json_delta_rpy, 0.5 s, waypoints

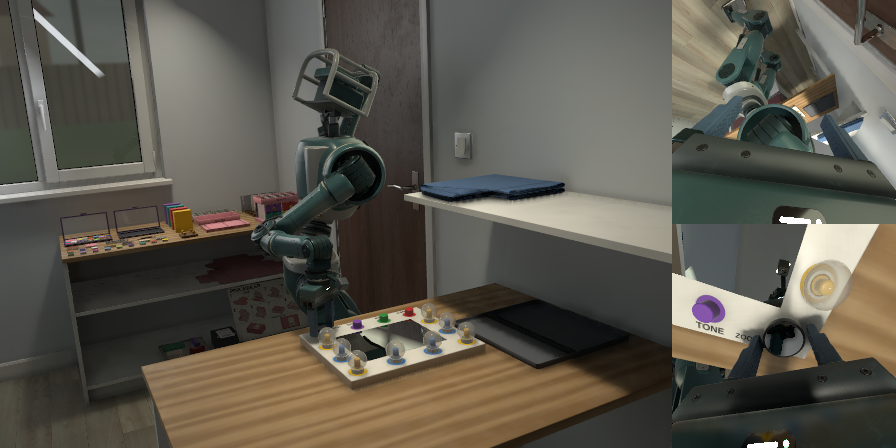R -103 -481 46, -1 0 -100, -67 -74 0, 62. L 101 362 417, 14 -57 -81, 84 -37 40, 110. Base. Camera -255 -1894 618, 14 97 -21, 99 -15 -6

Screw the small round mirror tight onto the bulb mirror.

{"right": {"position": {"x": 0.1, "y": 0.1, "z": 0.2}, "rotation": {"roll": 0.2, "pitch": -0.4, "yaw": 59.0}}, "left": {"position": {"x": 0.0, "y": 0.0, "z": 0.2}}, "base": {"forward": 0.1, "left": 0.1, "turn_left": 0.0}}
